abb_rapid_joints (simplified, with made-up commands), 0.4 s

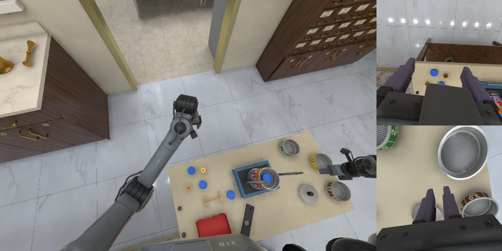R joints 28 82 -90 56 -31 23 -98, 183 -760 86, 0 0 -100, -9 -100 0, 19. L joints 23 -8 -39 91 21 -115 20, 462 -28 261, 0 0 -100, 0 -100 0, 94. Torso joints 545. Base. Camera 215 -6 912, 36 -4 -93, -11 -99 0
T_ROB_R: MoveAbsJ [28.2,81.9,-89.7,55.6,-31.5,22.8,-98.4], v10, fine, tool0;
T_ROB_R: g_MoveTo 18.9;
T_ROB_L: MoveAbsJ [23.4,-8.1,-39.5,90.7,21.2,-115.2,20.0], v10, fine, tool0;
T_ROB_L: g_MoveTo 94.0;
Set_torso [544.5];
Set_base [0.0,0.0,0.0];

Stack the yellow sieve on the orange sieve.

T_ROB_R: MoveAbsJ [28.1,81.9,-89.6,56.0,-31.3,22.6,-98.2], v150, fine, tool0;
T_ROB_L: MoveAbsJ [23.5,-7.9,-39.5,90.7,21.2,-115.3,20.0], v60, fine, tool0;
Set_base [-19.7,-40.1,5.9];
